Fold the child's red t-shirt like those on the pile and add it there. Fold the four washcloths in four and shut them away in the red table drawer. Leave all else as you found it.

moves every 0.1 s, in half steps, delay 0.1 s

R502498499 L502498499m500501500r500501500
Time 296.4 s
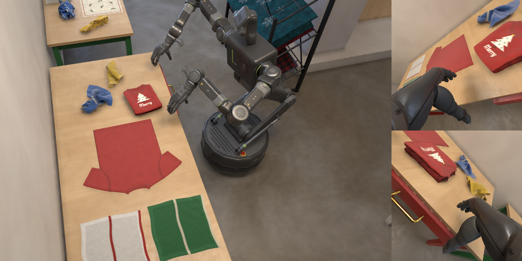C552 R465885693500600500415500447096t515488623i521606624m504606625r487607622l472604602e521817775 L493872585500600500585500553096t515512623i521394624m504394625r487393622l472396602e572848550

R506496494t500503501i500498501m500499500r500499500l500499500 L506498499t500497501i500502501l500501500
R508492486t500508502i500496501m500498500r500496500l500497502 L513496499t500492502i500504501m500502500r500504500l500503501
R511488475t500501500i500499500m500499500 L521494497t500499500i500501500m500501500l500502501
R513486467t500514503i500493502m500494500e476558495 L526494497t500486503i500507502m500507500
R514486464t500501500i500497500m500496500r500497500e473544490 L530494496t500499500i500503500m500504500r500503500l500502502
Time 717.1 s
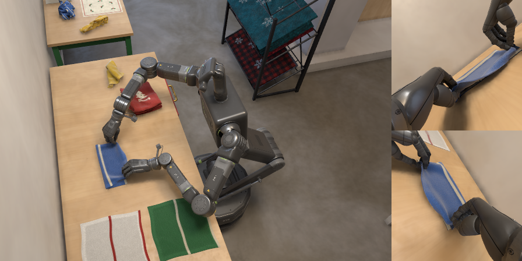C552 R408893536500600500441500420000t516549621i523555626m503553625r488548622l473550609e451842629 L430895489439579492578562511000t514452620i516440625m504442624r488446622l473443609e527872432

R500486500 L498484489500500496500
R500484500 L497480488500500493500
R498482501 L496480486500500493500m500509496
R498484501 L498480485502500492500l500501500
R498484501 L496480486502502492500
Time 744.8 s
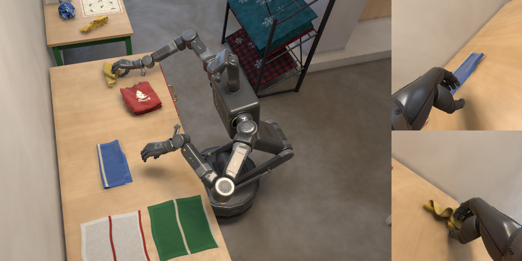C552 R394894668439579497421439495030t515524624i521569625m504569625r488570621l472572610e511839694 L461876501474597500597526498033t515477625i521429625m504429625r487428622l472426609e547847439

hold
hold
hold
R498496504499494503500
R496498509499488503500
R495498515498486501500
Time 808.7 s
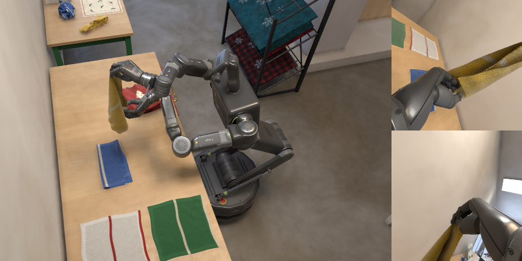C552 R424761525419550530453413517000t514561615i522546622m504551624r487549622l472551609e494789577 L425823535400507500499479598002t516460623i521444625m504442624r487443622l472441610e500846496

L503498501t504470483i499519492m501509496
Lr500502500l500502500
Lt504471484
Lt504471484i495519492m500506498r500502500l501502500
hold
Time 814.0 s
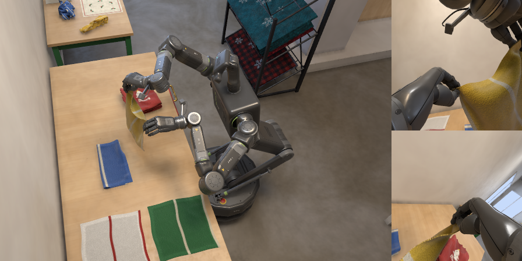C552 R432810550464591520421459546000t514561615i522546622m504552624r487549622l472551609e482786606 L458824506418558500554576537000t513451620i522446625m504446625r487451622l472449609e534844446

R514550515492504486500m500493496e498498517 L508492479472510491500
R515552514492504486500e499498514 L508494479472510491500
R514552513492504486500e499498514 L507494480472510491500
R513544511495504487500e501498509 L507494484477508493500
R511532507497502490500e501498506 L506494490483506494500
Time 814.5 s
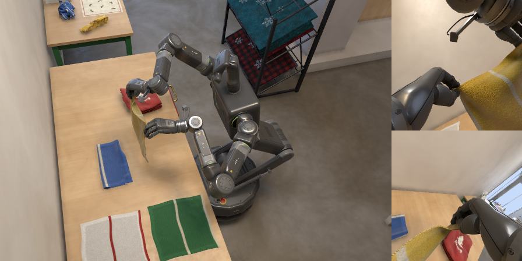C552 R436824552476596515419472551000t514562615i522546622m504551623r487549622l472551609e482785611 L460823499423563491562577513000t513450620i522446625m504445625r487451622l472449609e545839439

R507518505e499500503 L504496495
hold
hold
hold
hold
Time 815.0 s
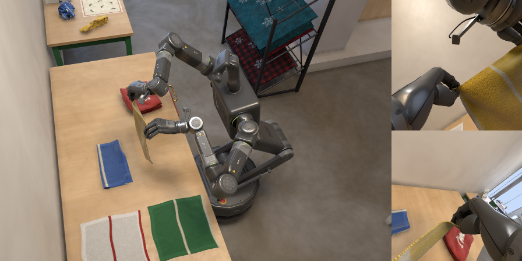C552 R437827553478597514418474551000t514562615i522546622m504551623r487549622l472551609e482785611 L460823498424564490563577509000t513450620i522446625m504445625r487451622l472449609e546838439

hold
hold
Lm501512494
hold
L500498504
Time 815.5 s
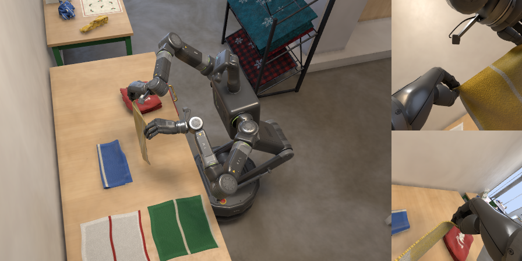C552 R437827553478597514418474551000t514562615i522546622m504551623r487549622l472551609e482785611 L460823498424564490563577509000t513450620i522446625m504445626r487451622l472449609e546838439

hold
hold
hold
hold
hold
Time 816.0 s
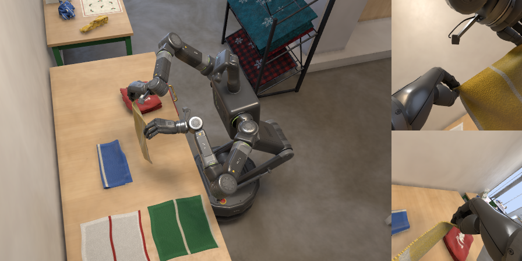C552 R437827553478596515418474551000t514562615i522546622m504551623r487549622l472551609e482785611 L460823498424564490563577509000t513450620i522446625m505445626r487451622l472449609e546838439

Lt507476486
hold
hold
hold
Li498521490
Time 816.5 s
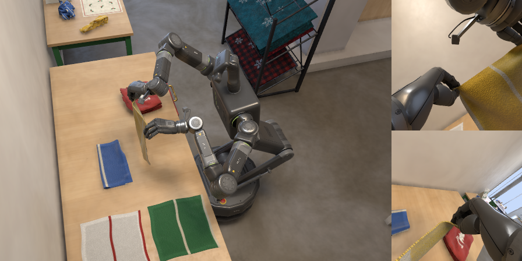C552 R437827553478596515418474551000t514562615i522546622m504551623r487549622l472551609e482785611 L460823498424564490563577509000t513449620i522446625m505444626r487451622l472449609e546838439

hold
Li498521490
hold
hold
hold
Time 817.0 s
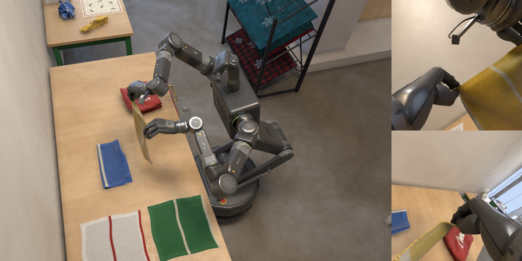C552 R437827553478596515418474551000t514562615i522546622m504551623r487549622l472551609e482785611 L460823498424564490563577509000t513449620i522446625m505443626r487451622l472449609e546838439

hold
hold
hold
hold
hold
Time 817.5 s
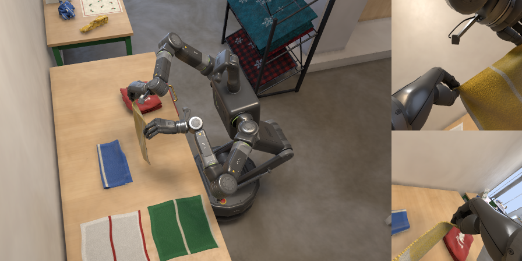C552 R437827553478596515418474551000t514562615i522546622m504551623r487549622l472551609e482785611 L460823498424564490563577509000t513449620i522446625m505443626r487451622l472449609e546838439

hold
hold
hold
B498500500
B489500500
B474500499
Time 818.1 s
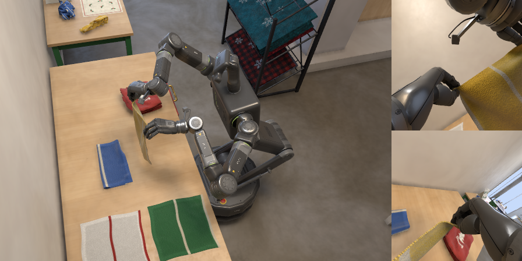C552 R438827553479597515418474551000t514562615i522546622m504551623r487549622l472551609e483785611 L460824499424564490564577509000t513449620i522446625m505443626r487451622l472449609e548838439

R508494507498500501500 L510492506 B459500498
L516488507498500501500 B449500498
L510492506 B448500499
B457501499
B472501499
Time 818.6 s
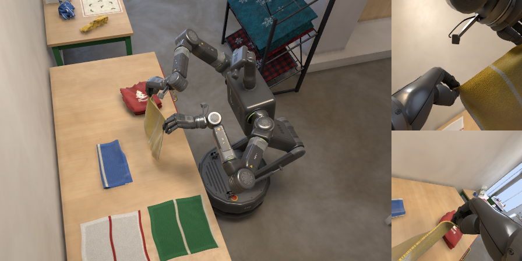C552 R461826561477596514419474552000t514562615i522546622m504551623r487549622l472551609e502785619 L484822507423564490563577508000t513449620i522446625m505443626r487451622l472449609e566837445

B489500499
hold
hold
hold
hold
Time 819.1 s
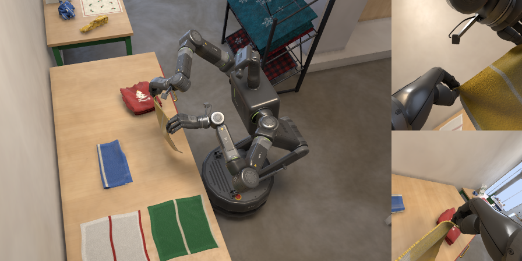C552 R462828562479597514419474552000t514562615i522546622m504551623r487549622l472551609e508786620 L485824507424565490564576508000t513449620i522446625m505443626r487451622l472449609e572838447

hold
hold
hold
hold
hold
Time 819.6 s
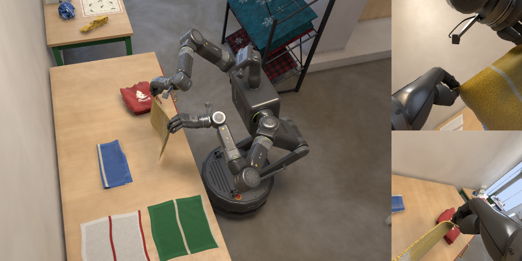C552 R463827562478597514419474552000t514562615i522546622m504551623r487549622l472551609e508785620 L486823508424564490564577508000t513449620i522446625m505443626r487451622l472449609e572838447

hold
hold
hold
hold
hold
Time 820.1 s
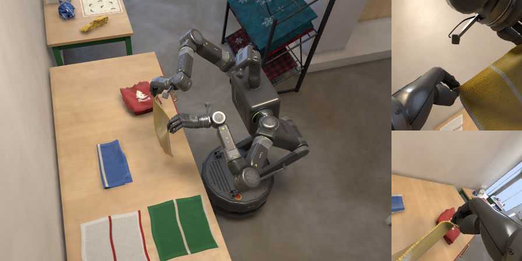C552 R464827562478597514419474552000t514562615i522546622m504551623r487549622l472551609e509785620 L486823508424564490564577508000t513449620i522446625m505443626r487451622l472449609e572838447

hold
hold
R502508503 L501506502501500497500
R504520502e502498499 L500516500501500495500
R505534504499500498500e504494500 L496528498501500490500
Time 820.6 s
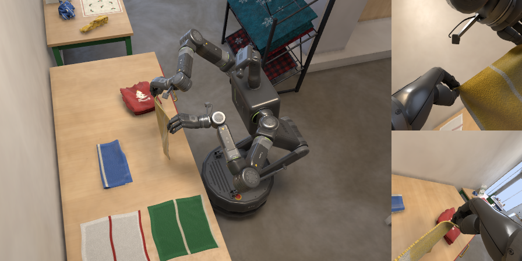C552 R464829562478597514419474552000t514562615i522546622m504551623r487549622l472551609e508785620 L486825508425566490565575509000t513449620i522446625m505443626r487451622l472449609e572838447

R506540503e502498499 L495534496500500488500
R506544503 L493538495500500488500
R504546502499498498500 L491538496502498487500
R501542502 L489536497502498487500
R499540503 L487534498500500488500
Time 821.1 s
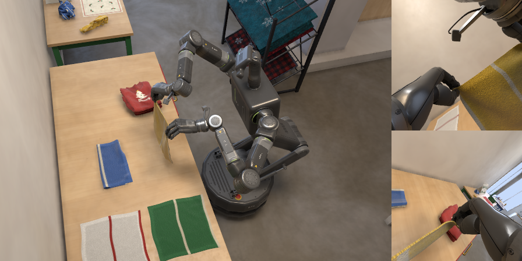C552 R464838562479597514418475551000t514562615i522546622m504551623r487549622l472551609e508786620 L484834506431572491572569510000t513449620i522446625m505443626r487451622l472449609e573840447

R494538501497500499500 L484534496501500490500
R488534500 L479532496502500492500
R482534497499500498500 L474532495502500492500
R475532494499500498500 L471532494500500493500
R470532492499500498500e490520483 L468532493500500493500
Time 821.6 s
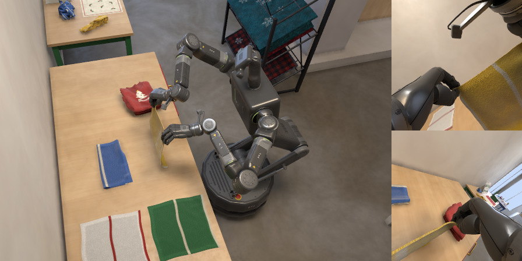C552 R462848561480597512418477552000t514562615i522546622m504551623r487549622l472551609e504791620 L479842504438578492577563511000t513449620i522446625m505443626r487451622l472449609e571843448

R465530492 L467530491499500491500
R464530491499500498500 L464528491499500491500e489502504
R464528491e484534484 L464528491500500493500
R464528491497500499500e482538485 L464528491500500493500
R464530491497500499500e486534487 L467530491502500492500
